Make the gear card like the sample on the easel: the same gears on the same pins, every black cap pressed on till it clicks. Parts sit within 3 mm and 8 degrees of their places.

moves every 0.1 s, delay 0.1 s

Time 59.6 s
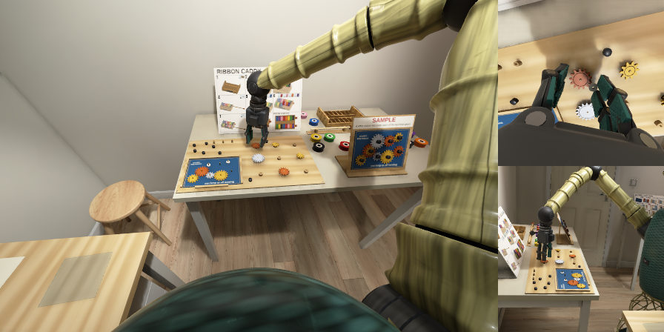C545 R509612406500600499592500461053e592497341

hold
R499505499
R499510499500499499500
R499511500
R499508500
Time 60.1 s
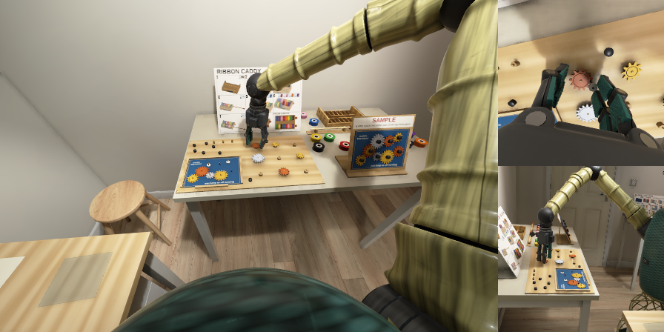C545 R509615406501600499592499462053e590497342

R500504499
hold
hold
R500500500500500500479
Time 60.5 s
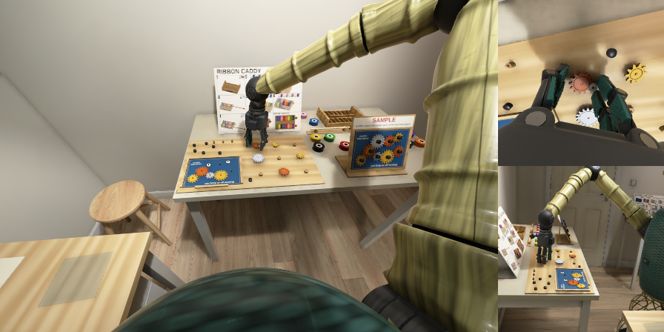C545 R509617405501600499592499462053e590498343

hold
hold
hold
hold
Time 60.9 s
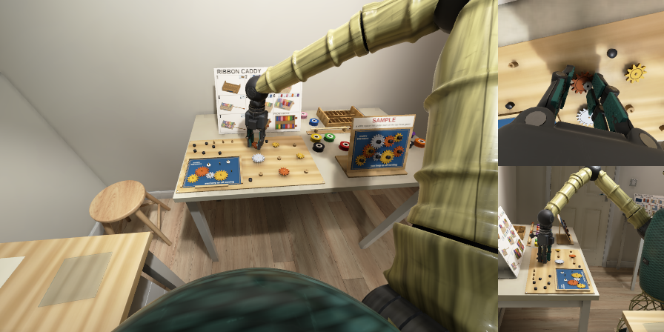C545 R509616406500600499592499462033e590498343

hold
R500501499500500499519
R500499500
R500494500e503500499
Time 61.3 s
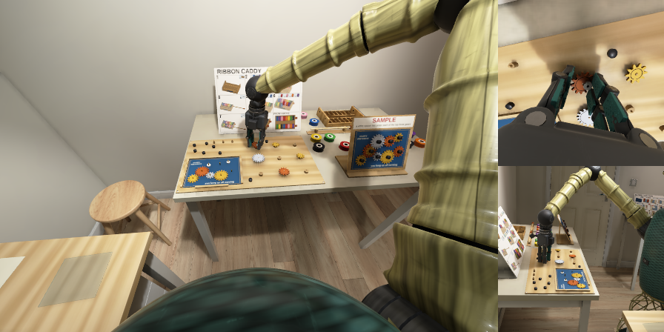C545 R508616406501600500592499462033e590497343

R500489499
R500490499
R500494500
R501498500
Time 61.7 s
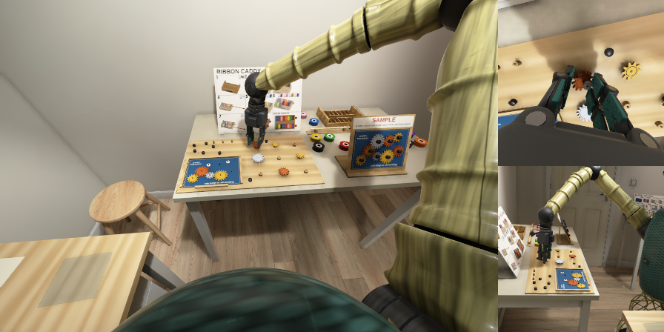C545 R508613406501600499592499462032e590496342

hold
hold
hold
hold
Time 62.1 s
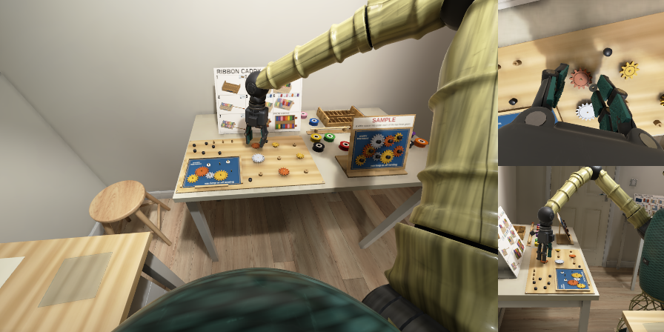C545 R509612406501600499592499462053e591496341

hold
R500505500500502500500
R500511500500503501500
R499512500
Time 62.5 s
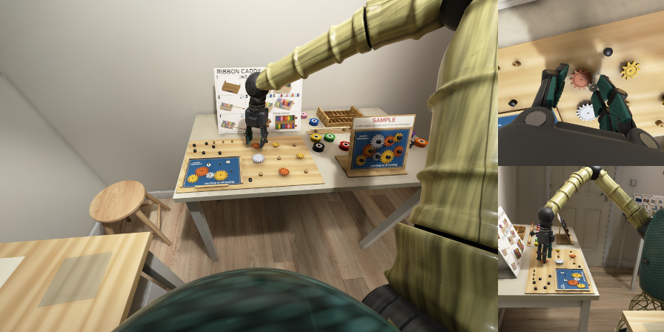C545 R509614406501600499592499460053e590496342

R500508500500501500500
R500504499
hold
hold
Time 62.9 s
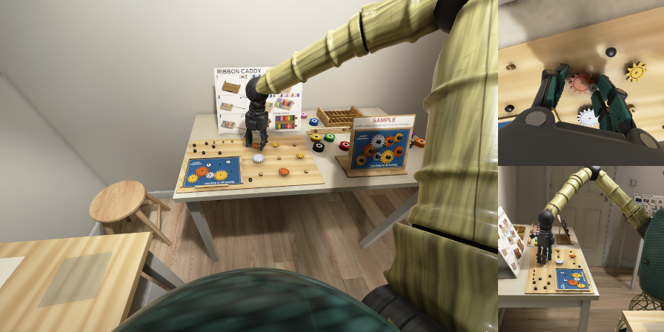C545 R509617405501600499591499459053e589497343

R500500500500500500479
hold
hold
hold
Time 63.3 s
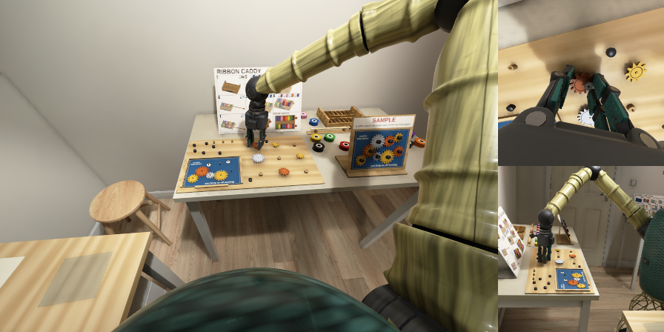C545 R508616406500600500591500459033e590497343

R502503499500500500497
hold
hold
R501501499499500499520
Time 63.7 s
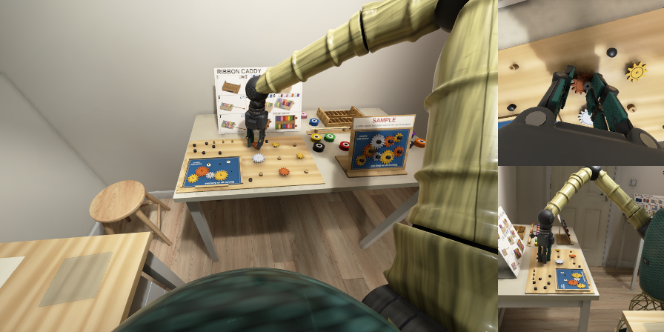C545 R509616406500600500591500459032e590497343

R500499499
R500494499e503500499
R498487499500499500471
R490488493500495500500
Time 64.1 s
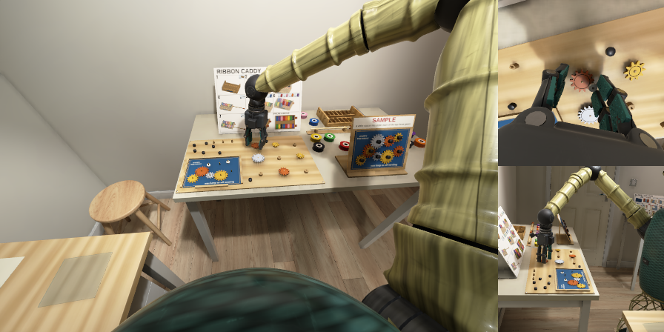C545 R508613405501600499591499459050e590497342

R481492486500491500500
R472496479500486500500e490497501
R467498474500483500500e487499504
R464500472500482500500e484499504
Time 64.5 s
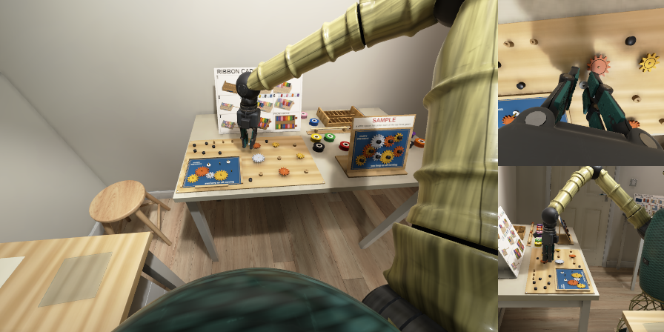C545 R499611398501600499597499475018e587495342

R464500472500482501500e483499504
R464500472499482501500e482500505
R465500473499482500500e481501506
R468501476500484500500e482501505
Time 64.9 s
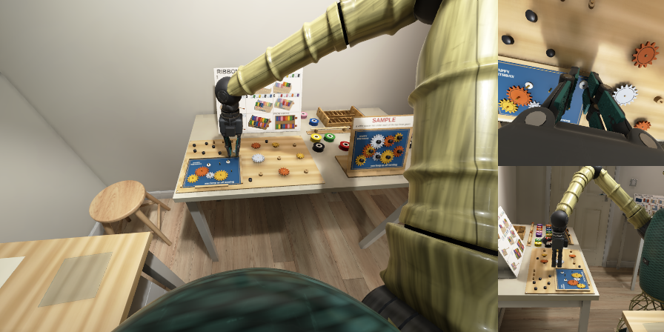C545 R483611386501600499600499502018e579494344

R472500479500486501500e484501504
R479502483500489501500e488502504
R485506488499492500500
R490507492499495500500
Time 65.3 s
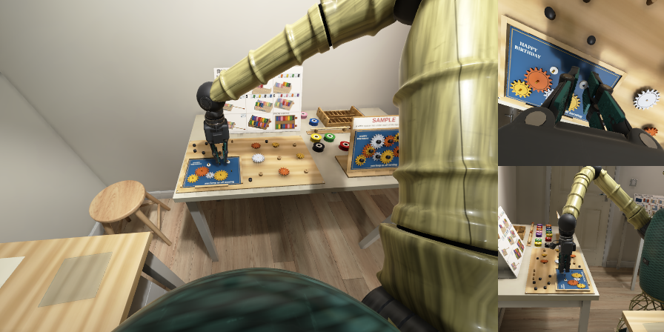C545 R473612378501600500598499522018e571495345

R494504495500497501500
hold
hold
hold
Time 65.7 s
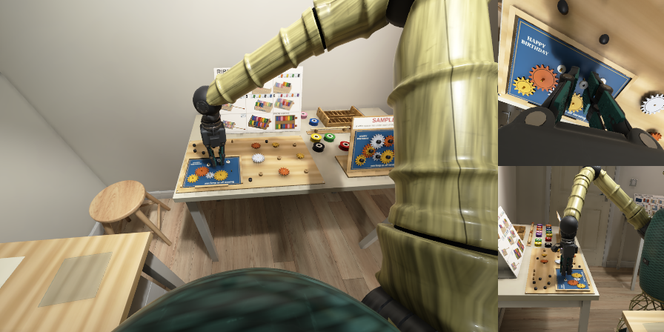C545 R470614376500600499597500526018e569496346

hold
R500500500
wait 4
R500503500
R500506500500500499500
R500506499
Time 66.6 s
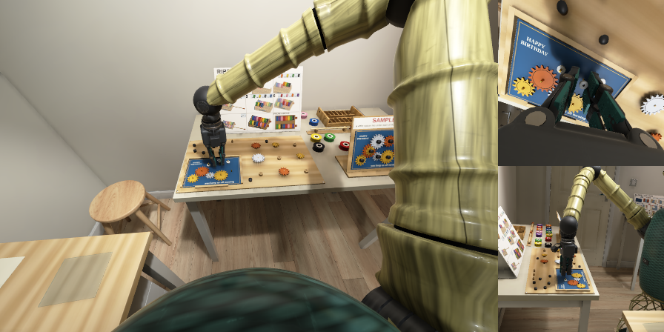C545 R470614376500600499597500526018e569496347

R500505499
R500503500
hold
hold
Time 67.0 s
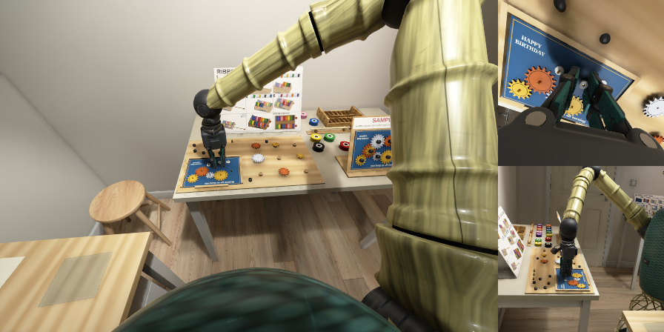C545 R471617376501600499597499526018e568496347

hold
hold
R500502500
R500504500
hold
